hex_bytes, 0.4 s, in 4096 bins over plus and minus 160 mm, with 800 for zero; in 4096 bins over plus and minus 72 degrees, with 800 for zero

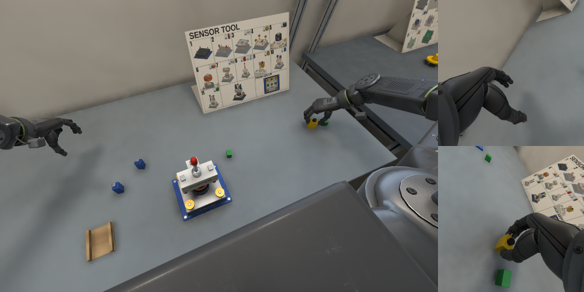R 370 553 470, 0 100 0, -95 0 31, 26, tips 12 19 104, 20 57 106, 5 58 105, -9 34 55, -18 33 50. L -443 451 305, 0 100 0, -4 0 -100, 66, tips 12 0 104, 20 -78 105, 5 -79 106, -8 -34 56, -18 -33 50. Base. Head -23 57. Camera 583, 0 84 54, 100 0 0

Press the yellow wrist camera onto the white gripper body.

83482D79C8008027F2DF880A85D7D37FE7BD7ED8027C77E28017FF7F28088017EB8008008008008008002C5800800800800800800800800800800800800800800800800800800800800
